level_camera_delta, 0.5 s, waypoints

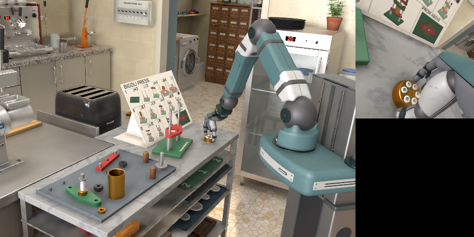R 187 648 1629, 0 100 0, -39 0 92, 39, tips 15 10 124, 15 84 126, 6 43 75. Base. Camera 670, 2 33 94, 100 -6 0

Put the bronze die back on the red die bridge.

R500502500500500500493t500506500i500495500m500500500 B500500500
